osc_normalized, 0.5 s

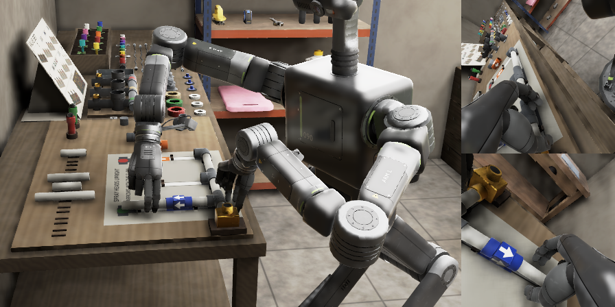R 483 -145 893, 7 -3 -100, 47 88 1, 42, tips 15 18 125, 24 75 126, 7 75 125, -10 41 62, -22 40 56. L 320 -33 895, 19 -8 -98, 43 90 1, 52, tips 15 -14 125, 24 -80 126, 6 -81 126, -10 -40 66, -22 -39 59. Base. Camera 1094 1047 1571, -53 -76 -38, -82 57 2

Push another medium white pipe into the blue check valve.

[0.006, -0.004, 0.036, 0.000, 0.000, 0.000, 0.11, 0.000, 0.000, 0.000, 0.000, 0.000, 0.000, 0.000, 0.000, 0.000, 0.000, -0.003, 0.006, 0.002, -0.003, 0.010, 0.000, 0.000, 0.000, 0.000, 0.000, 0.000, -0.09, 0.000, 0.000, 0.000, 0.000, 0.000, 0.000, 0.000, 0.000, 0.000, 0.000, 0.000, 0.000, 0.000, 0.000, 0.000, 0.000, 0.000, 0.000]
